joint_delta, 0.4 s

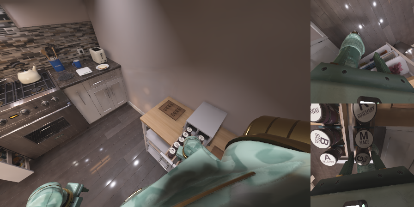R joints -34 16 -1 124 47 -107 105, 156 -286 991, -1 0 -100, -88 -48 1, 51. L joints -8 24 -20 115 61 -121 124, 271 235 1017, 0 -1 -100, 82 -57 1, 71. Torso joints 620. Base. Head -31 45. Camera 82 -43 1661, 61 -37 -70, -52 -85 0

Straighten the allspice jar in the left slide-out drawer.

R495496513536527453519500 B500500500 E501500
